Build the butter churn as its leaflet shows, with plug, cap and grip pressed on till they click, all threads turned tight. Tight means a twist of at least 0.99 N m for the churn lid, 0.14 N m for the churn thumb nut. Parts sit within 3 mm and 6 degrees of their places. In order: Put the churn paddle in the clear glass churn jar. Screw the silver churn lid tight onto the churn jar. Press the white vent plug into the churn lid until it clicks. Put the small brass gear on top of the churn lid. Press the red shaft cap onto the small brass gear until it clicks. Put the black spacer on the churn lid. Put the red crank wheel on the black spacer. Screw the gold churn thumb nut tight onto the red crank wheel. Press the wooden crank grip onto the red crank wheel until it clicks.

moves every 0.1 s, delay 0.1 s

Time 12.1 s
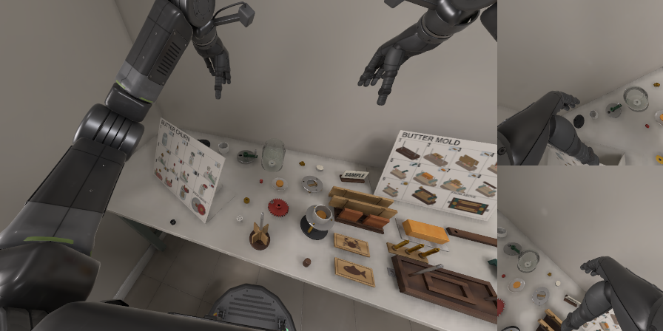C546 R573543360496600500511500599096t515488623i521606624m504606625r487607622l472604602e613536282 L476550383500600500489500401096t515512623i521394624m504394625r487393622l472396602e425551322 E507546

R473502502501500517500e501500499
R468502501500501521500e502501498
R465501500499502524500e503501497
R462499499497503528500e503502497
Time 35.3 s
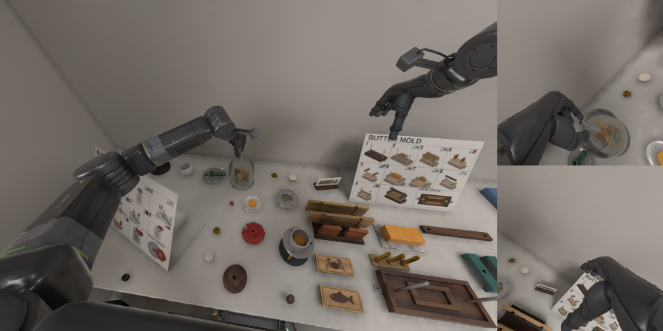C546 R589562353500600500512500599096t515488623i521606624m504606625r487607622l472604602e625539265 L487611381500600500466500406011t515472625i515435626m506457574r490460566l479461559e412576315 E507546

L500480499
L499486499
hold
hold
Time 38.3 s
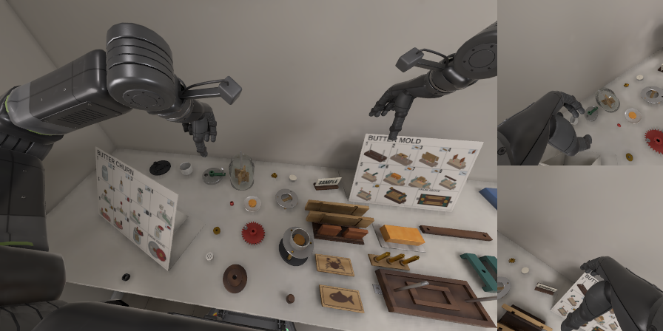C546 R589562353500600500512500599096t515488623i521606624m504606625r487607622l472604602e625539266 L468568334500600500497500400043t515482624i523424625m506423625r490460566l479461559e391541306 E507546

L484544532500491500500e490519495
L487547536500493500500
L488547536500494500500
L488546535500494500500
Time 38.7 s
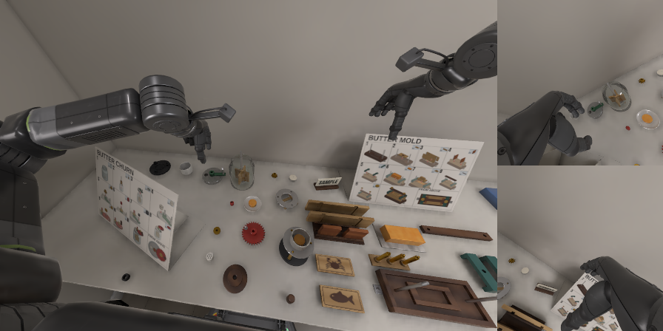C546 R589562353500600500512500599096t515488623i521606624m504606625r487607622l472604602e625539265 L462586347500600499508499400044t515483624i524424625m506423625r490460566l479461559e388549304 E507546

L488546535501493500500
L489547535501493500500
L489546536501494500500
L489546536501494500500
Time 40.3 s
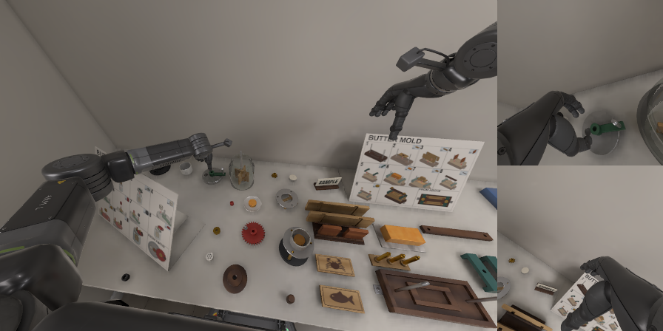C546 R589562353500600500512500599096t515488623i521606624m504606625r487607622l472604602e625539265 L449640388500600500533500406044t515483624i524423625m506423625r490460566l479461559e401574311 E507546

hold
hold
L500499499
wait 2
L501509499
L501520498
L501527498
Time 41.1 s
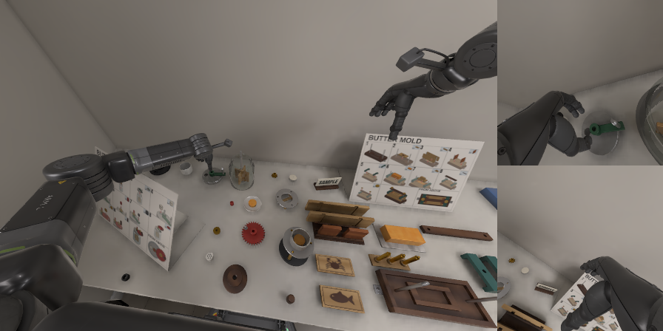C546 R589562353500600500512500599096t515488623i521606624m504606625r487607622l472604602e625539265 L450642388500600500533500406044t515483624i524423625m506423625r490460566l479461559e402576311 E507546

L499524499501500500500
L500520499
L500516499
L500512498
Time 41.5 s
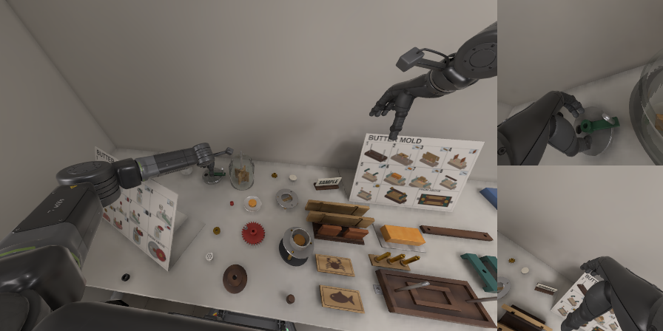C546 R589562353500600500512500599096t515488623i521606624m504606625r487607622l472604602e625539265 L450651389500600501534501406044t515483624i524423625m506423625r490460566l479461559e404580311 E507546

L501510496
hold
hold
Le501499501
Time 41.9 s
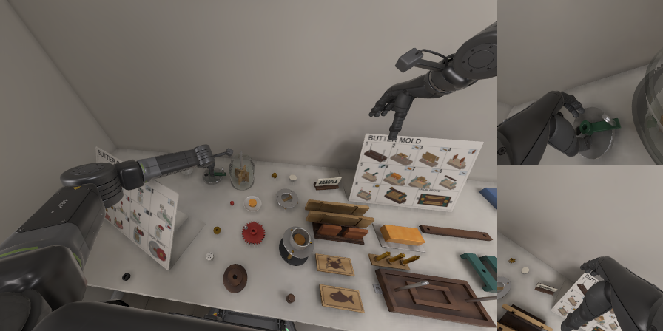C546 R589562353500600500512500599096t515488623i521606624m504606625r487607622l472604602e625539266 L449652390500600502534502406044t515483624i524423625m506423625r490460566l479461559e405580311 E507546

Le502492504
Le503485507
Le504481508
Le505479509
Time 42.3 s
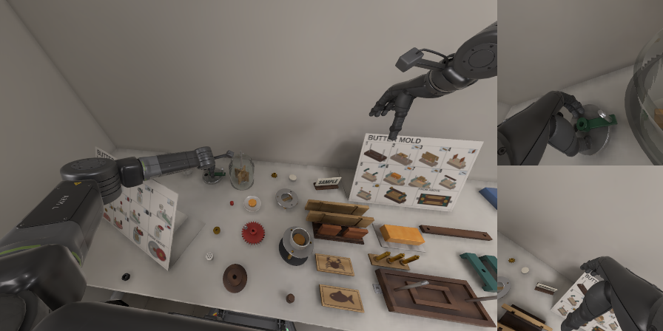C546 R589562353500600500512500599096t515488623i521606624m504606625r487607622l472604602e625539266 L450654388500600501533501406044t515483624i524423625m506423625r490460566l479461559e405577312 E507546

Le506478509
Le508479509
hold
hold
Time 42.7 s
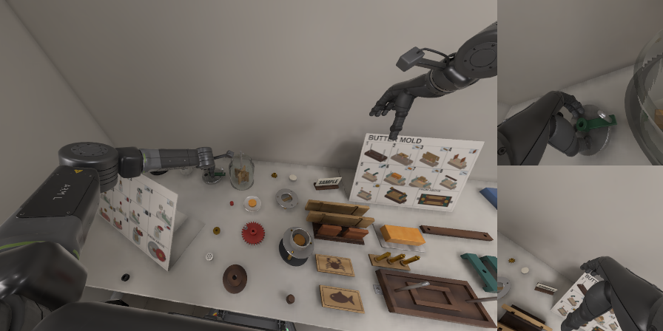C546 R589562353500600500512500599096t515488623i521606624m504606625r487607622l472604602e625539265 L450653388500600501533501406044t515483624i524423625m506423625r490460566l479461559e407568315 E507546

hold
hold
hold
hold
Lt500495500i500505500m500505500
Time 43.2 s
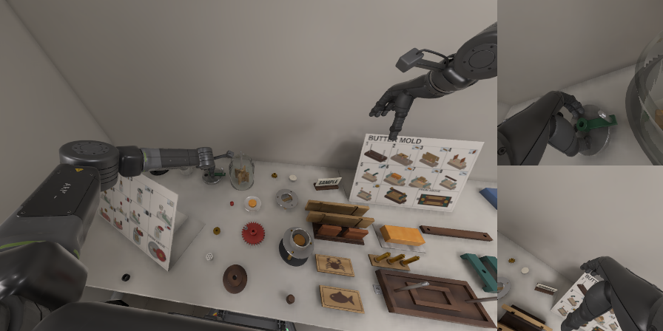C546 R589563353500600500512500599096t515488623i521606624m504606625r487607622l472604602e625539265 L450654388500600500533500406044t515483624i524423625m506423625r490460566l479461559e408568315 E507546

hold
Lm500505500
Lt500496500i500505500m500505500
Lt500496500m500505500
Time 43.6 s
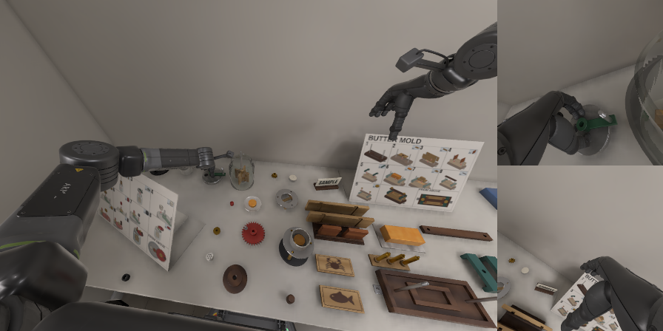C546 R589563353500600500512500599096t515488623i521606624m504606625r487607622l472604602e625539265 L450654388500600500533500406034t515478624i524428625m506429625r490460566l479461559e407568315 E507546

Lt500496500i500505500m500505500
Lt500496500i500505500m500505500
Lt500496500i500505500m500505500
Lt500496500i500505500m500505500
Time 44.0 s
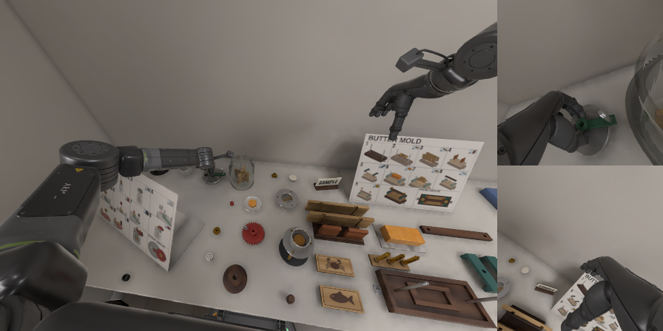C546 R589563353500600500512500599096t515488623i521606624m504606625r487607622l472604602e625539265 L450654388500600500533500406022t515473624i524435625m506435625r490460566l479461559e407568315 E507546

Lt500496500i500505500m501500500
Lt500494498i500503499m500503498
Lt501481494i499508497m500509496r500500498l500500498
Lt503472489i498513495m499514494r500500497
Lt502478492i498511496m500511495l501500497
Lt502478492i498512496m500512495r500500497
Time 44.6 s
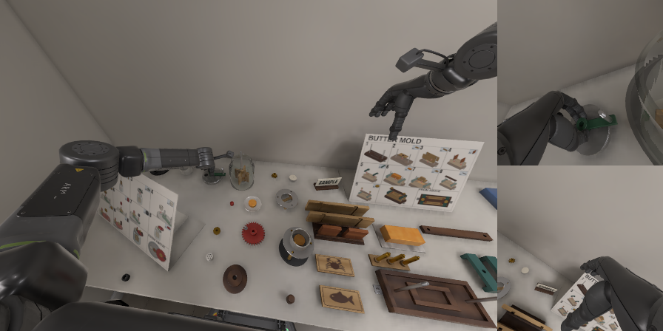C546 R589563353500600500512500599096t515488623i521606624m504606625r487607622l472604602e625539265 L450654388500600500533500406018t516470624i524437625m506437625r490460564l479461558e408568315 E507546

Lr500500497l501500497
hold
Lr500500497l500500498
Ll500500498
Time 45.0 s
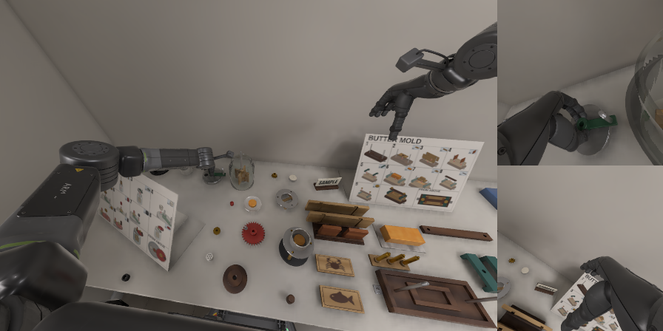C546 R589563353500600500512500599096t515488623i521606624m504606625r487607622l472604602e626539265 L450654388500600500533500406018t516470624i524438625m507437625r490460560l479461554e408568315 E507546

hold
Rt500497499i500504498m500502499 Lr500499498l500499498
Rt499489495i500513494m500508496r500505498l500502499
Rt500482489i500520487m500517489r500513492l499507495
Rt501480486i500520485m500519486r500516489l499514489 Lr499499499l500499499
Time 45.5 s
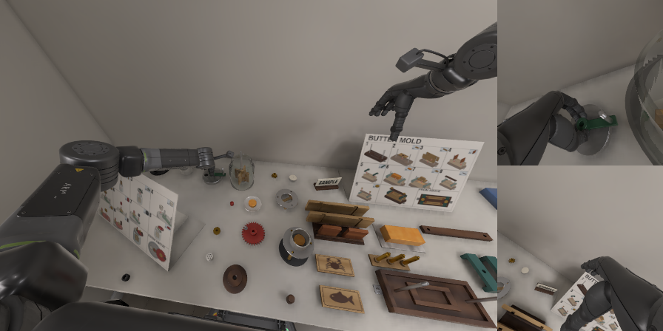C546 R589563353500600500512500599096t514478618i521617619m504615621r487612619l472606601e626539265 L450654388500600500533500406018t516470624i524438625m507437625r490459557l479460552e408568315 E507546

Rt501486488i500514488m500512490r500515488l498515486
Rt499493493i500507493m500509492l499512489
Rt497498497m500505496r500508493 Lr500499499l500499499
Rt500499499r500505496l499504495
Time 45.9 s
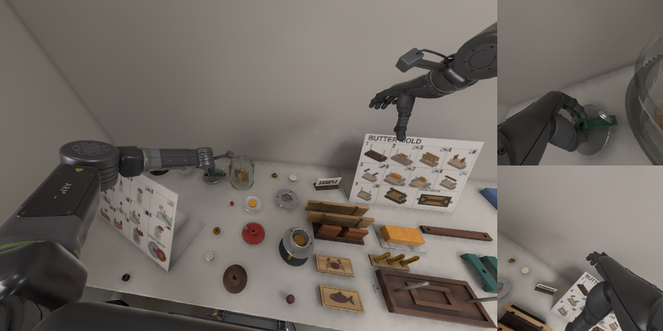C546 R589563353500600500512500599096t514464607i521630607m504630609r487627607l471621589e626539265 L450654388500600500533500406018t516470624i524438625m507437625r490458557l478459551e408568315 E507546

R498500499t501502502i500496503m500497503r500498502l500501499 L499497499e502496502
R490508502499497503500t501503503i500498502m500499501r500496504 L499487499
R480517506498494507500t501514509i500491505m500495502 L500476499500499500500
R470527510497491511500t500503503i500497503m500497503 L500465500500495500500t503476491i497512496m499512495r500499500
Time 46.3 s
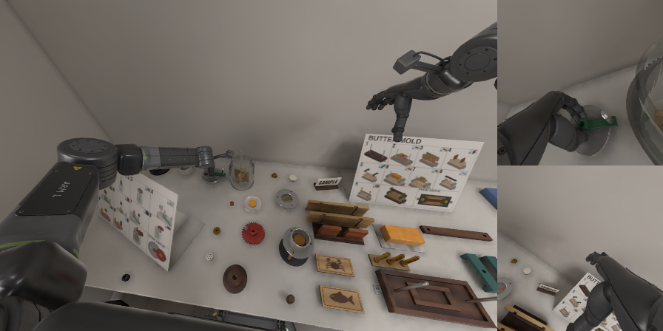C546 R586565354498600499509501600096t515466609i521627609m504628610r487626608l470621588e625540265 L450651388500600501533500406018t516470624i524438625m507437625r490458556l478458551e407566315 E507546

R463533512497489513500t500509505i500494503m500496502 L499461500500490500500t503474491i497513496m499513495
R459537513497488515500t500495498i500502500m500500501 L500458500500486500500t504471489i497515495m499514494e502480503
R458535514498489517500t500503501i500498501m500499500 L501460499500483500500t504468487i497517494m499516493e507482505
R458535516498491518500t500511506i500493504m500496502 L505461500500481500500e513483507
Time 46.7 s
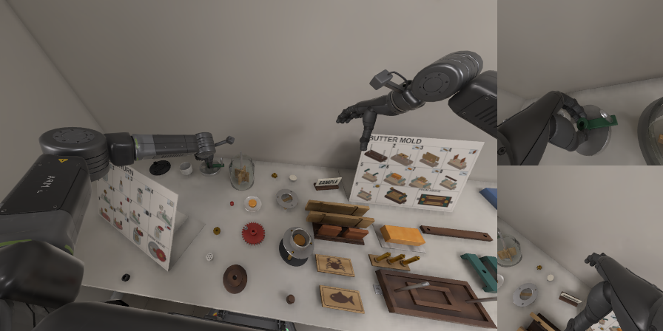C546 R569580359477597492492507599096t515472613i521623612m504625612r487626609l470622588e622547273 L450635388500600501549501413017t516470624i524437625m507437625r490457556l478458551e407558316 E507546

R459534518498493519500t500497498i500501499m500500501 L507462501500481500500e517485508
R460534521498495519500i500504498 L511463502500481500500e522485509
R462532524499497520500 L512464503500481500500e526487510
R463531525500499520500 L515464503500481500500e528487510
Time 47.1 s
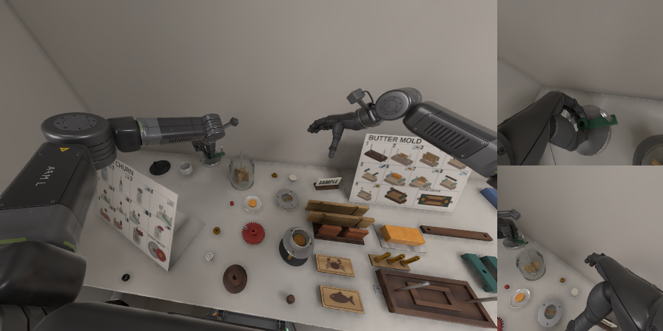C546 R554592366457589486483507598096t515471612i521624612m504625613r487626609l470622588e618555279 L453623389500600501568501427017t516470624i524437625m507437625r490457556l478458551e412554318 E507546

R462532524500500521500 L514465503499481500500e530489509
R460532517501501520500 L515464503500481500500e532490508
R458531510502501520500 L514465503500481500500e533488506
R456532502502500520500 L514467502500482500500
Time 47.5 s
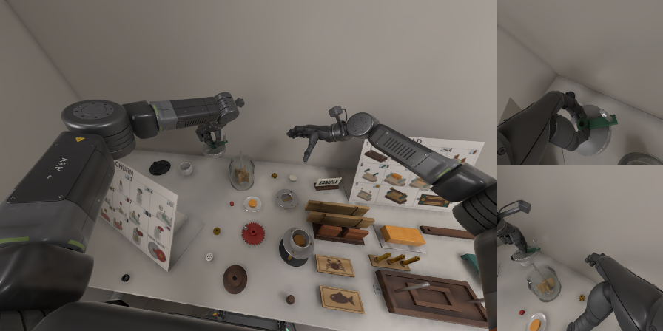C546 R538604375434574486481502598096t515469611i521625612m504625613r487626609l470622588e610568286 L459609390500600500585500447017t516470624i524437625m507438625r490457556l478458551e423548321 E507546

R456532498501501520500 L513467502500483500500
R457536498500504519500 L510474501500487500500
R461539501499507518500e472545497 L506483501500491500500
R466543504498510516500e468544496 L502491500
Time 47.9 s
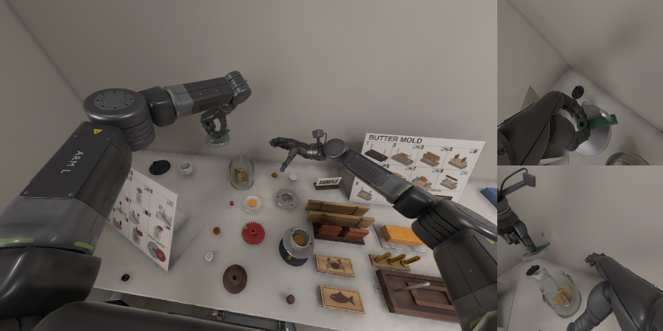C546 R520617375416554488484496599096t515469611i521625612m504625613r487626609l470622588e601585287 L464598392500600500594500466017t516470624i524437625m507438625r490457556l478458551e434544323 E507546

R472544507497512514500e466540495
R481535507497510509500e472530496 Lt502469486
R488524505497507506500
R495510502499504502500
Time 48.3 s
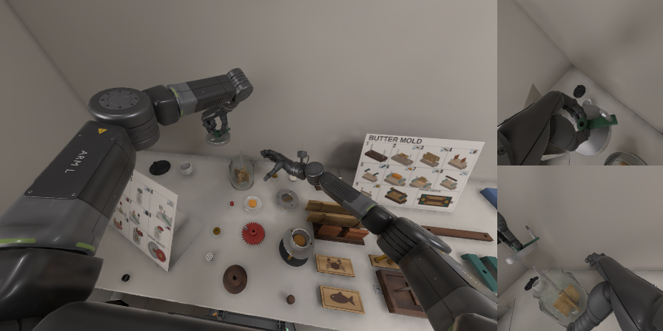C546 R510633379407538499499500600096t515469611i521625612m504625613r487626609l470622588e588602285 L464597392500600499595500468017t516470624i524437625m507437625r490457556l478458551e437544323 E507546

hold
hold
R501499499500500500500
R500499499
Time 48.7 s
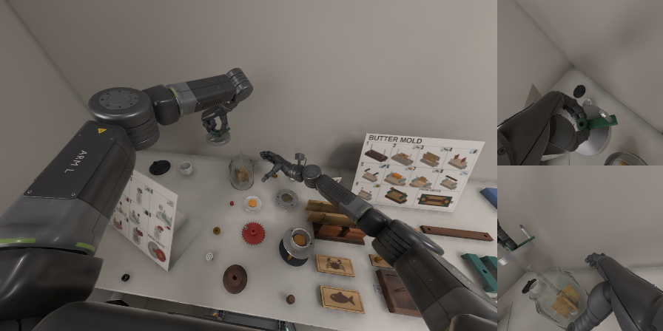C546 R509634379407538501500500600096t515469611i521625612m504625613r487626609l470622588e587603285 L464597392500600500595500468017t516470624i524437625m507437625r490457556l478458551e437544323 E507546

hold
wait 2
L499498498
R501498499
L499498498
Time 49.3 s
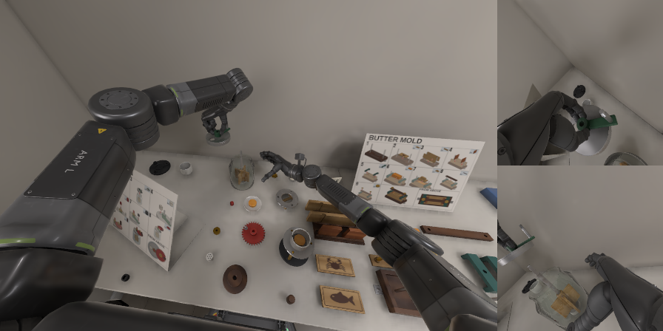C546 R509634379407537500500500600096t515469611i521625612m504625613r487626609l470622588e587603285 L464597392500600500595500468017t516470624i524437625m507437625r490457556l478458551e437544323 E507546

hold
L500498498
hold
R494501498 L505498496
R484505497 L514499491501500500500
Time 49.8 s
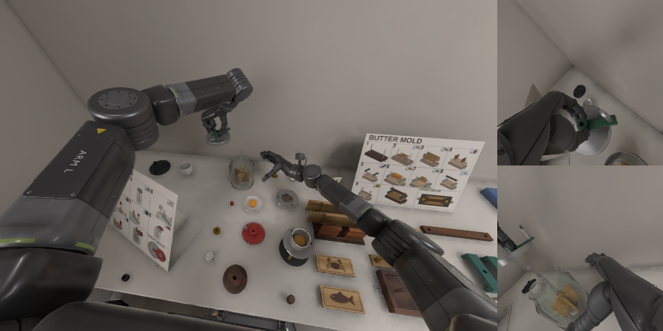C546 R509634379407537501500500600096t515469611i521625612m504625613r487626609l470622588e587603285 L465597391500600500595500468017t516470624i524437625m507437625r490457556l478458551e437543323 E507546

R475509497 L526500485502500500500
R471511498 L537500479503500500500
R471511498 L542500477503500500500e522500500
R473510498 L542500476502500500500e524498499
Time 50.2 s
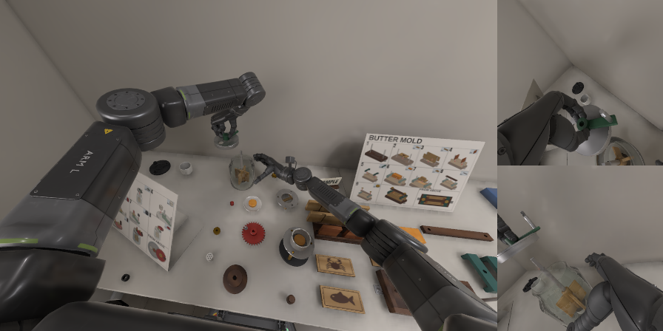C546 R500638378407537500500500600096t515469611i521625612m504625613r487626609l470622588e582605286 L476597386500600503595501468017t516470624i524437625m507437625r490457556l478458551e440544323 E507546

R476508499 L535503480502500500500
R480506499 L523508486
R486505499 L510514493
L503513497
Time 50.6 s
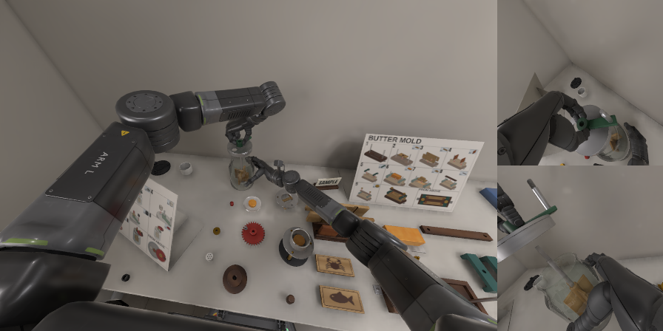C546 R491642378407537500500500600096t515469611i521625612m504625613r487626609l470622588e573608287 L487601380499600505595502468017t516470624i524437625m507437625r490457556l478458551e448545323 E507546

L500509499
L500504499
Lt502470487i498517493
R500498499
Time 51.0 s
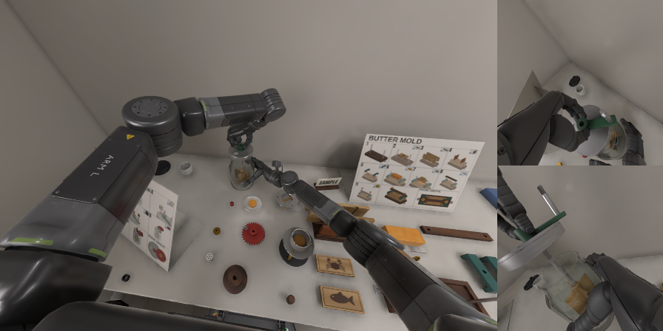C546 R490643378407537500500500600096t515469611i521625612m504625613r487626609l470622588e572608287 L488604380500600504595502468017t516470624i524437625m507437625r490457556l478458551e449548323 E507546

hold
L499498499
L499500499
L499502499
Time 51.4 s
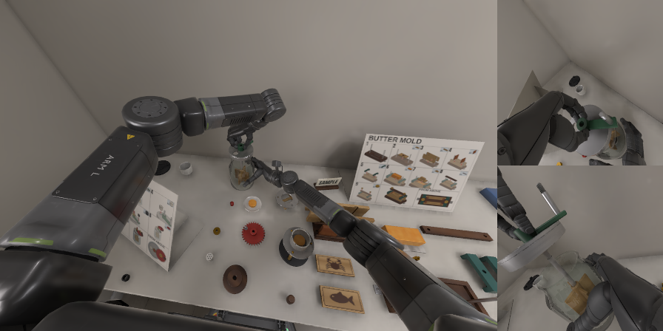C546 R490643379407537500500500600096t515469611i521625612m504625613r487626609l470622588e572608288 L488605380500600505595502468017t515470624i525438625m507437625r490457556l478458551e449548324 E507546

L499504499
L499505499
L499505499
L500504498t504469487
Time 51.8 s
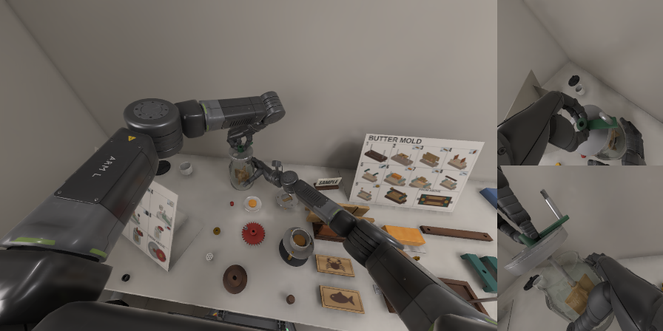C546 R490642379407537500500500600096t515469611i521625612m504625613r487626609l470622588e572608288 L488607380499600505595502468017t515470624i525438625m507437625r490457556l478458551e449549324 E507546

L500504498
L500504498
L499505499
L499504499
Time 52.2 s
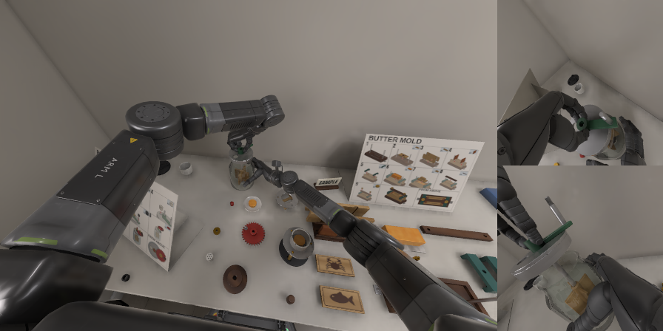C546 R490642379407537500500500600096t515469611i521625612m504625613r487626609l470622588e572608288 L488610380500600505595502468017t515470624i525438625m507437625r490457556l478458551e449551324 E507546

L499504499
L500504499500500499500t505469487
L500504499499500499500
L500504499
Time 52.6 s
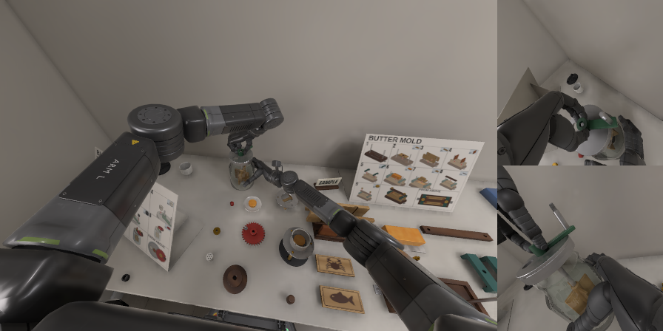C546 R490643379407537500500500600096t515469611i521625612m504625613r487626609l470622588e572608288 L488612380500600504595501468017t515470624i525438625m507437625r490457556l478458551e449552324 E507546

L500504499499500500500
L500505499499500500500
L499504499499500500500
L499504499499500500500
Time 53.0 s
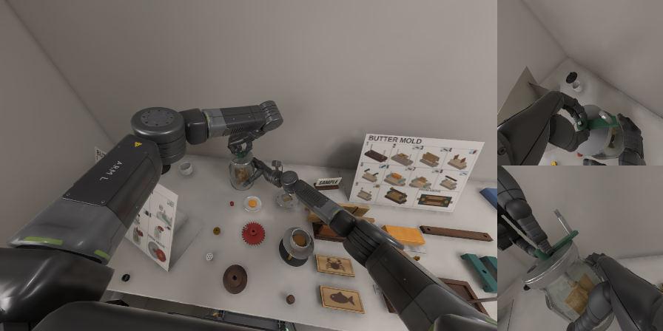C546 R490643379407537500500500600096t515469611i521625612m504625613r487626609l470622588e572608288 L488615380500600502595500468017t516470624i525438625m507437625r490457556l478458551e450554324 E507546

L499504499499500500500
L500505499499500500500
L500504499
L500504499
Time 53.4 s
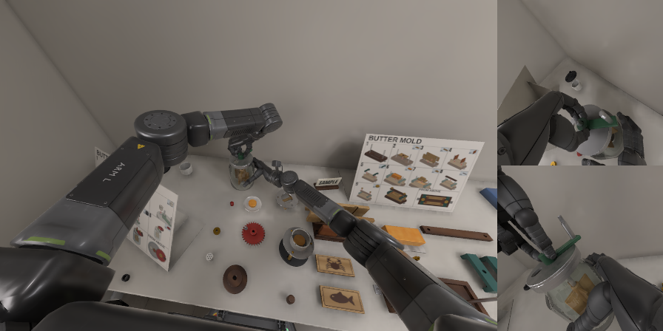C546 R490643379407537500500500600096t515469611i521625612m504625613r487626609l470622588e572608288 L488617380500600501595500468017t516470624i525438625m507437625r490457556l478458551e450555324 E507546

L500504499500500500500
L500504499
L500504499
L499503499
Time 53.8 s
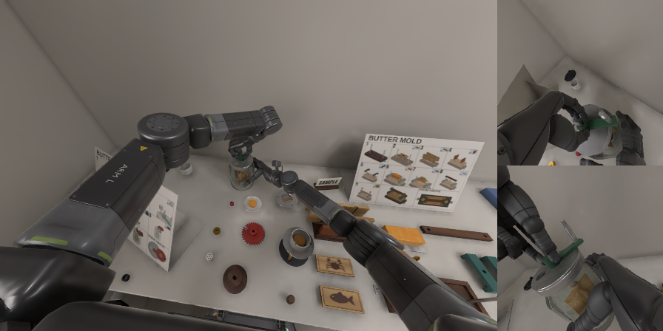C546 R490642379407537500500500600096t515469611i521625612m504625613r487626609l470622588e572608288 L488619380500600501595500468017t516470624i525439625m507438625r490457556l478458551e451556324 E507546

L499498499t505469487i496516494
hold
hold
hold
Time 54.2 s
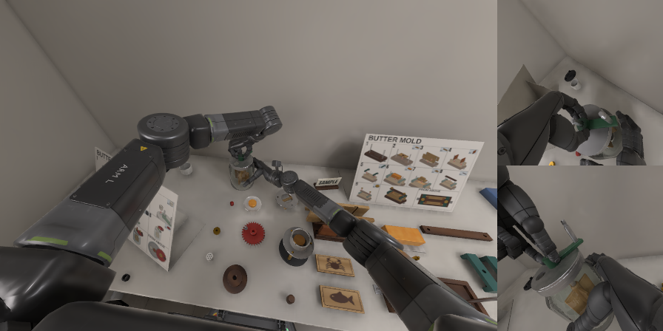C546 R490642379407537500500500600096t515469611i521625612m504625613r487626609l470622588e572608288 L488619380500600501595500468017t516470624i525438625m507438625r490457556l478458551e451556324 E507546

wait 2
Rt500501501i500498502m500498502r500498501l501498502
Rt500504503i500495504m500495504r500495504l501495505
Rt500504503i500494504m500494504
Rt500504502i500494504m500494504r500496504l501496504
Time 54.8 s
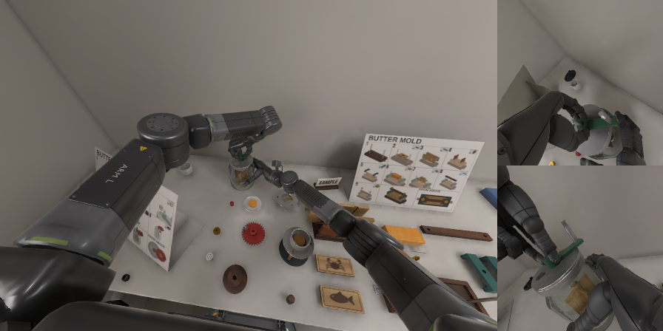C546 R490642379407537500500500600096t515471613i521621614m504622616r487623611l471618591e572608288 L488619380500600501595500468017t516470624i525438625m507438625r490457556l478458551e451556324 E507546

Ri500495504m500495504r500495504l500497503
Rt500501501i500496503m500495503r500495504l500496504
Ri500500499m500495503r500494504l500495504
Ri500501499m500494503r500494504l500495504
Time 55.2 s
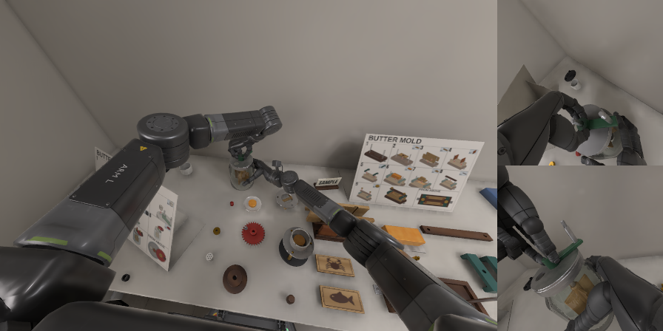C546 R490642379407537501501500600096t515474615i521617618m504615620r488616617l472613596e572608288 L488619380500600501595500468017t516470624i525438625m507438625r490457556l478458551e451556324 E507546

Rt500501501m500499500r500493503l500495503
Rt500504502m500500499r500493503l500495503
Rt500505503r500498500l500495503
Rt500505503r500499500l500496503
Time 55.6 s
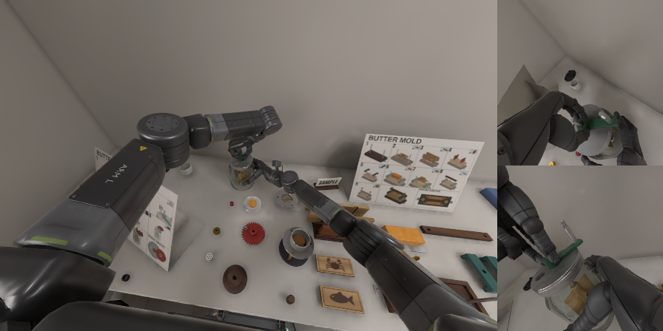C546 R490642379407537501501500600096t515477617i521619617m504615620r487612619l472607600e572608288 L488619380500600501595500468017t516470624i525438625m507438625r490457556l478458551e451556324 E507546

Rt500505503
Rr500499500
Rt500506503m500500501r500499500l500499501
Rt500505503m500500501r500499500l500499501
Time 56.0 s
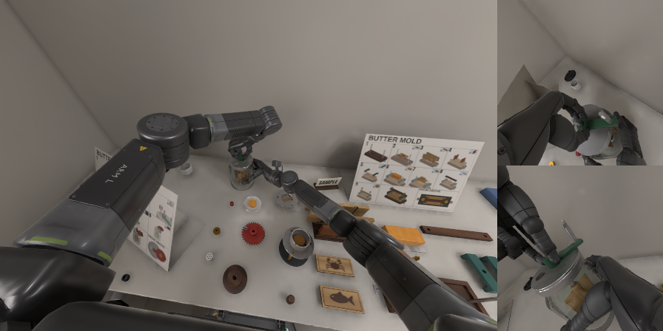C546 R490642379407537501500500600096t515483621i521619616m504616620r487613618l472604603e572608288 L488619380500600501595500468017t516470624i525438625m507438625r490457556l478458551e451556324 E507546

Rt500505502m500499500r501500500
Rt500505502m500499500r500501500l500498501
Rt500507502i500496502m500497501r500499500l500504497
Rt501527505i500486505m500491502r500496501l500505496
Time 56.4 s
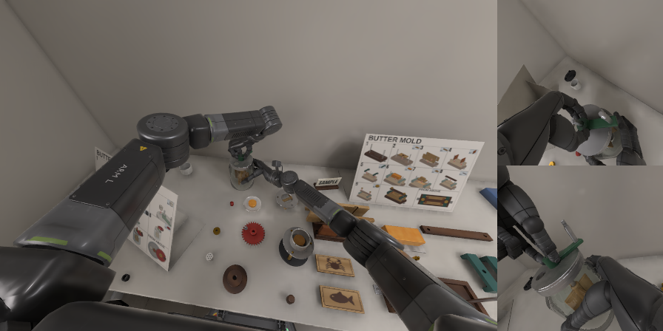C546 R490642379407537500500500600096t515486622i521619616m504616620r488614618l472602603e572608288 L488619380500600501595500468017t516470624i525438625m507438625r490457556l478458551e451556324 E507546

Rt502548502i499476507m500484503r500493502
Rt502556498i499472507m500481503r500493502
Rr500492502
Rm500481503
hold
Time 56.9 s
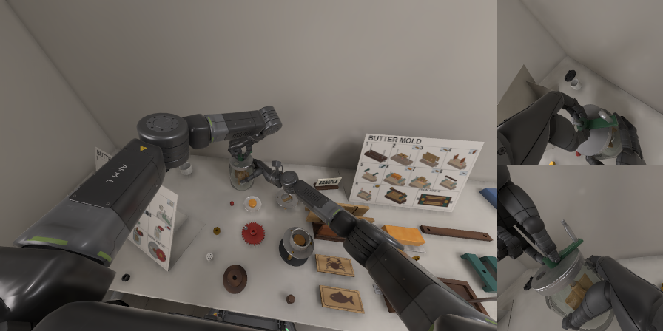C546 R490642379407537500500499600096t515493624i520615618m503614621r487612618l472607599e572608288 L488619380500600501595500468017t516470624i525438625m507438625r490457556l478458551e451556324 E507546

Ri500473507m501481503
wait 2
L500499499500507500500
L500499499500526500500t506469487i496517493
L500500499500543500500
Rt500553498 L499500499500551500500
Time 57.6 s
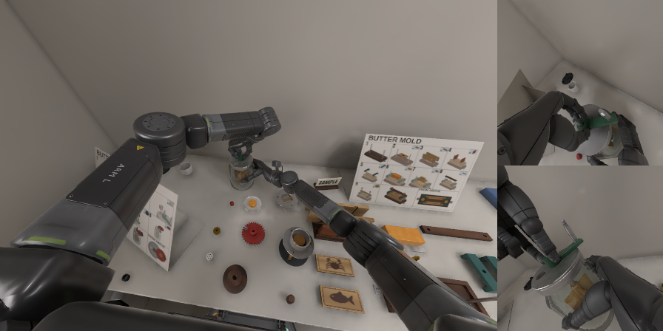C546 R490642379407537501500500600096t516493624i521616618m504615621r487612618l472607599e572608288 L488619380500600501586500449017t520470624i524438625m506438625r490457556l478458551e442555324 E507546

L500500499500552499500t499469487m499513494
L502500499500552499500t494470488i498519493m500511495
L503500499500552500500
L503500499500553500500t491470487i499520492
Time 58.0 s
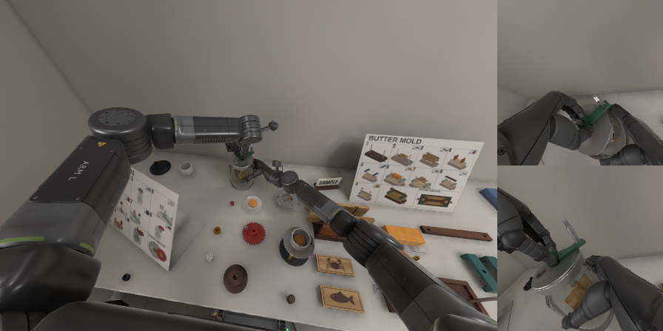C546 R490642379407537501501500600096t516493624i520616618m504615621r487612618l472607599e572608288 L488619381500600501532500405015t526469624i522436625m505441624r490457556l478458551e424553322 E507546

L503500498499552500500t490470487
Rt499552498r501492503 L502500497499553500500
L502500497500552499500t491470487i497518493
L503499498499551498500
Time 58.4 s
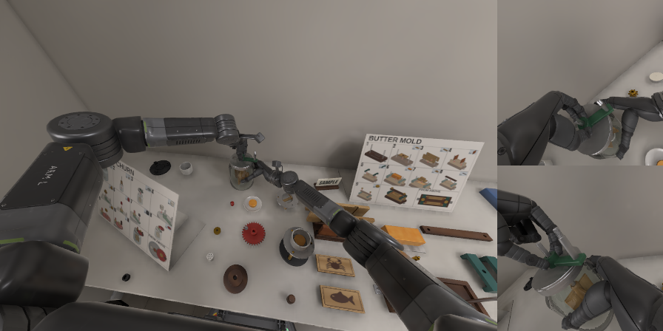C546 R490642379407537501501499600096t515493624i521616618m504615621r488612618l472607599e572608288 L488619380499600500461500408016t520469624i525437625m506439625r490457556l478458551e411554318 E507546

L504499498498548497500m499514493
Rt499552498r501490503 L504499498497548498500
L502500498500553500500
L501501499503558501500
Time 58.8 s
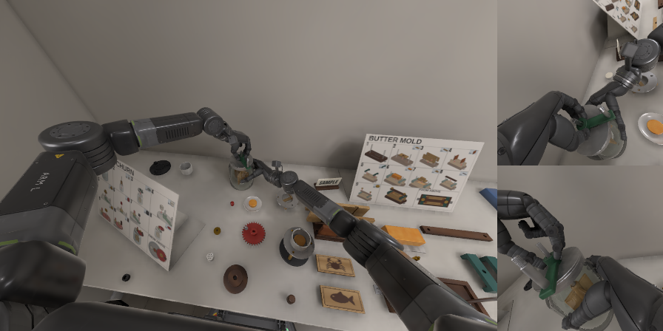C546 R490642379407537501501499600096t515493624i521616618m504615621r488612618l472607599e573608288 L488619380501600498418499443016t517470624i525439625m505438625r490457556l478458551e410558317 E507546

L501500499503558500500
L502500498501545499500
L502499497500524500500
hold
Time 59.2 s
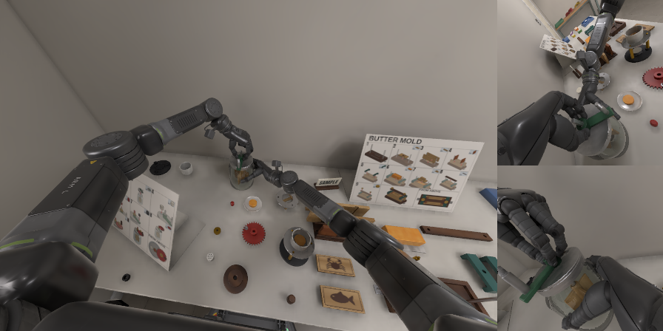C546 R490642379407537501501500600096t515493624i521616618m504615621r488612619l472607599e572608288 L488619381501600501401501511016t517470624i525439625m504438625r490457556l478458551e424566321 E507546

hold
L501499498
L501498499500500500500
hold
